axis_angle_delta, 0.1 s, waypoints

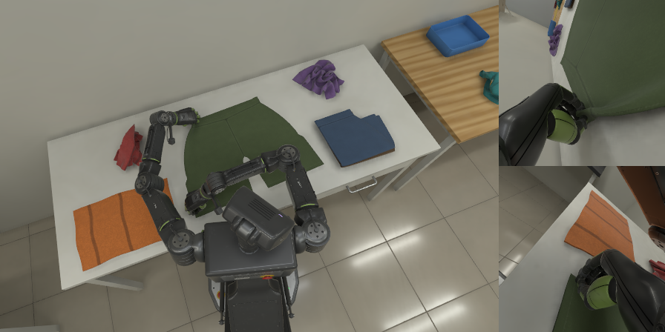R 235 209 813, -3 1 -100, -21 98 2, 0, tips 17 53 115, 21 58 123, 4 57 121, -12 63 122, -28 65 109. L 689 234 816, 44 0 -90, -16 98 -8, 0, tips 17 -49 118, 20 -62 124, 4 -58 122, -12 -61 122, -28 -62 109. Base. Camera -168 -2 2066, 43 -2 -90, -9 -100 -2

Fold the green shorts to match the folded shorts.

right position: 0.1 -0.1 0.0; rotation: -0.56 0.61 0.56 0.1; thumb: 0.2 1.3 -0.6; index: -0.1 -1.4 -0.5; middle: 0.0 -0.2 0.0; ring: 0.0 -0.3 0.0; little: 0.0 -0.3 0.0
left position: 0.1 -0.3 -0.4; rotation: -0.11 0.81 0.58 0.8; thumb: 0.1 -1.2 -0.5; index: 0.0 1.5 -0.5; middle: 0.1 0.4 -0.1; ring: 0.0 0.3 0.0; little: 0.0 0.1 0.0
base: 0.0 0.0 0.0
